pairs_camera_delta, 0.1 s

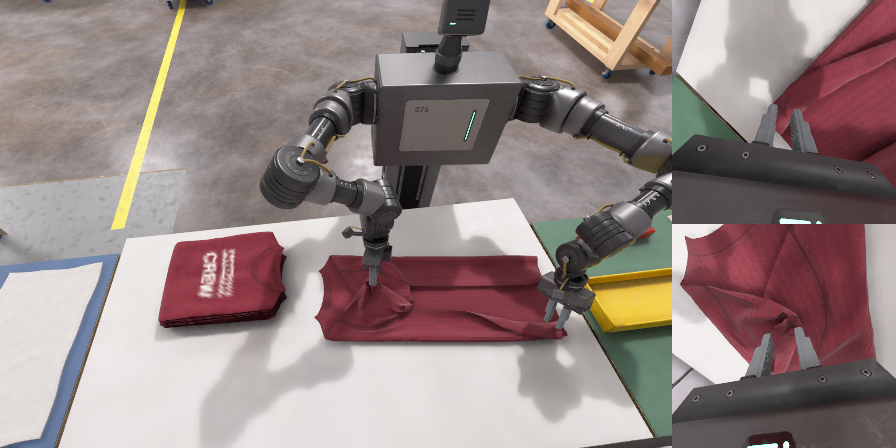R 111 152 996, 4 81 59, 26 -58 77, 30. L 579 255 907, 2 88 47, -50 -40 76, 21. Base. Camera 956, -3 -61 -79

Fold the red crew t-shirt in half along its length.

R: position x=-3 y=+3 z=-11 rotation rx=+8.3 ry=+2.8 rz=-0.5 | L: position x=-24 y=-7 z=-6 rotation rx=+3.8 ry=-1.2 rz=-1.0 grip=-3 | base forward=+0 left=+0 turn_left=+0.0
